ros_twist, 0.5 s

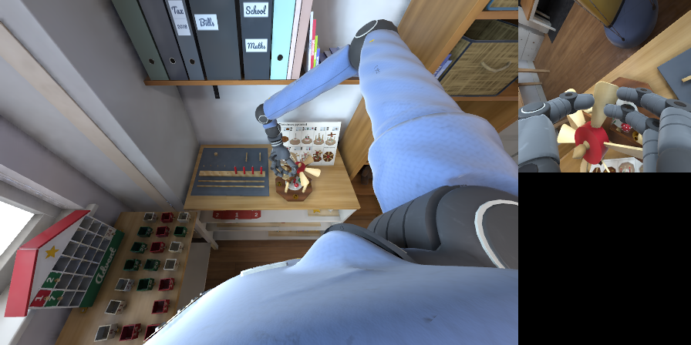R 574 -392 199, -56 -11 -82, 72 42 -55, 23, tips 0 -27 158, 15 27 160, -15 10 159. Base. Head -23 53. Camera 126 -37 972, 55 -23 -80, -39 -92 0

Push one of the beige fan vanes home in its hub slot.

twist: {linear: {x: 0.000, y: 0.000, z: 0.000}, angular: {x: 0.00, y: 0.00, z: 0.00}}
gripper: {position: 0.007}
thumb: {thumb_x: 0.000, thumb_y: 0.016, thumb_z: 0.001}
index: {index_x: 0.000, index_y: -0.014, index_z: 0.001}
middle: {middle_x: 0.000, middle_y: -0.002, middle_z: 0.001}
cmd_vel: {linear: {x: 0.000, y: 0.000}, angular: {z: 0.000}}
head: {pan: 0.00, tilt: 0.00}
